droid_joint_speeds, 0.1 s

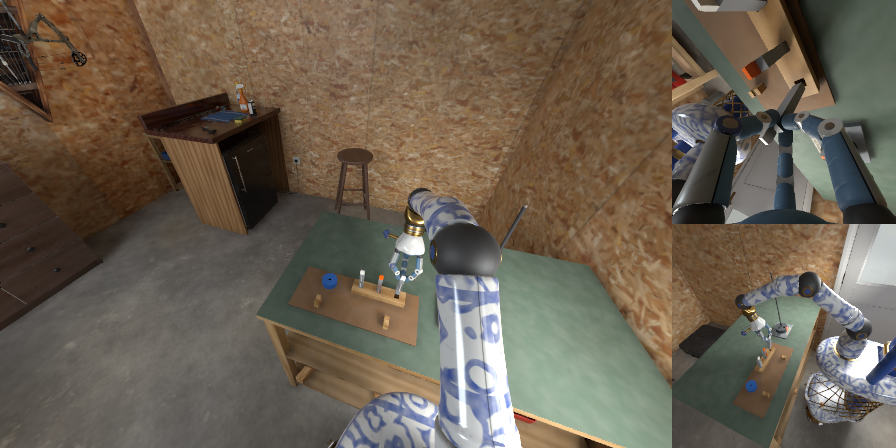R joints -16 45 -7 71 8 87 68, 521 123 960, -38 -1 -92, 48 -86 -19, 7, tips 0 -14 146, 5 3 142, -11 9 145. Torso joints 523. Base. Camera 20 179 1558, 73 25 -64, 33 -94 0

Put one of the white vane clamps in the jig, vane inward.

[0.00, 0.01, 0.00, -0.01, 0.00, 0.00, 0.00, 1.00, 0.000, 0.000, 0.000, 0.000, 0.000, 0.000, 0.000, 0.000, 0.000, 0.000, 0.000, 0.000, 0.00]
